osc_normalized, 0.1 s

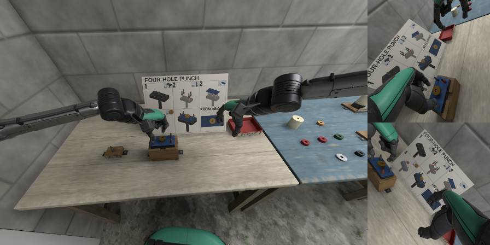R 473 -128 181, 1 0 -100, 88 48 0, 65, tips 15 7 124, 24 87 125, 6 87 125, -10 40 66, -21 39 60. L 448 133 147, 0 0 -100, -84 55 0, 22, tips 15 -21 124, 15 -72 126, 6 -44 75, -10 -40 66, -22 -39 60. Base. Head 5 37. Camera 142 7 517, 71 6 -70, 8 -100 -1

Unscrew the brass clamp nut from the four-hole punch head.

[0.000, 0.000, 0.000, 0.000, 0.000, 0.000, -0.37, 0.000, 0.000, 0.000, 0.000, 0.000, 0.000, 0.000, 0.000, 0.000, 0.000, 0.000, 0.000, 0.000, 0.000, 0.000, 0.001, -0.010, -0.041, 0.000, 0.000, 0.000, 0.54, 0.000, 0.000, 0.000, 0.000, 0.000, 0.000, 0.000, 0.000, 0.000, 0.000, 0.000, 0.000, 0.000, 0.000, 0.000, 0.000, 0.000, 0.000, 0.000, 0.000]
